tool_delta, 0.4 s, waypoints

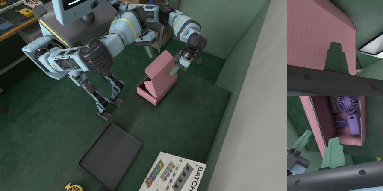R 55 562 599, 39 87 -29, -70 48 53, 0. L 177 626 521, -44 87 -23, -13 -32 -94, 0. Base. Camera 1596, 2 86 51, 100 -2 0

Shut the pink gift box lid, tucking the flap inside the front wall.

R504481515493501502501 L487493513501500502501
